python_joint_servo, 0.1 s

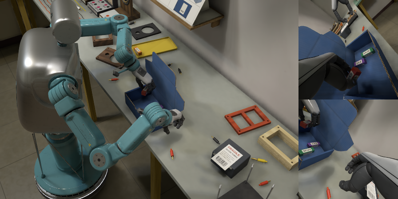R joints 48 51 7 104 72 -98 -14, 533 -398 931, 5 3 -100, 86 50 6, 35, tips 16 22 124, 21 72 125, 4 71 125. L joints 103 5 -86 105 52 -83 54, 486 -91 886, 14 16 -98, -73 68 1, 17, tips 16 -28 124, 21 -61 125, 4 -59 125. Torso joints 174. Base. Camera 260 -1211 1969, 15 69 -71, 98 -22 -1
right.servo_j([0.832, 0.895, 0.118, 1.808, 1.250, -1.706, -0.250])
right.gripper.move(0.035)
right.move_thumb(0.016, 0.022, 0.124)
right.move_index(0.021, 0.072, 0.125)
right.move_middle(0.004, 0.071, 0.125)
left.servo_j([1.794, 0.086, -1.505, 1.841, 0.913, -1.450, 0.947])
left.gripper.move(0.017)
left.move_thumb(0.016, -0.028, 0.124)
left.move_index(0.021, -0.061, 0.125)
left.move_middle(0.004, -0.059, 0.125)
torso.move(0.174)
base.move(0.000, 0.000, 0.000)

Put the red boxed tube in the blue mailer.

right.servo_j([0.831, 0.895, 0.120, 1.807, 1.252, -1.706, -0.251])
right.move_thumb(0.015, 0.021, 0.124)
right.move_middle(0.004, 0.072, 0.125)
left.servo_j([1.712, 0.072, -1.570, 1.806, 0.808, -1.392, 0.973])
left.gripper.move(0.002)
left.move_thumb(0.016, -0.038, 0.121)
left.move_index(0.021, -0.057, 0.124)
left.move_middle(0.004, -0.053, 0.123)
